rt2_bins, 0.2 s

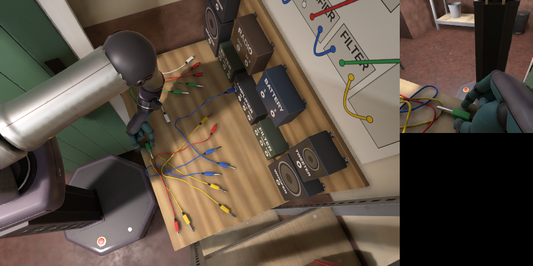R 348 40 14, 7 -64 -76, -100 -9 -1, 9, tips 16 30 124, 16 63 125, 6 45 64, -10 43 56, -22 41 52. Base. Camera 404 -233 892, 15 27 -95, 92 -38 4

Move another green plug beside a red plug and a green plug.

0 128 128 128 128 128 128 221 127 129 128 128 127 128 128 128 130 128 128 131 128 128 130 128 128 128
